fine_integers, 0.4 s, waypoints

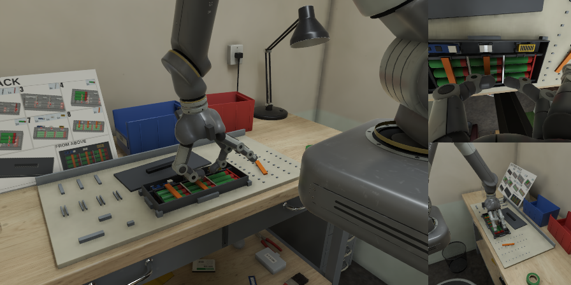R 465 81 58, -3 -18 -98, -15 -97 18, 15, tips 0 -20 158, 30 120 161, 0 18 160, -30 120 161. Base. Camera -79 515 436, 71 -59 -39, -64 -77 1
46504,8133,5811,29541,-2300,-270,1486,0,-2019,15756,3034,11967,16108,0,1798,16028,-3034,11962,16088,0,0,0

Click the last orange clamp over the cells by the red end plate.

46074,-1477,6457,29109,-4656,-465,1526,0,-2076,15773,3034,12424,15682,0,1745,16022,-3034,12413,15788,22,2,2
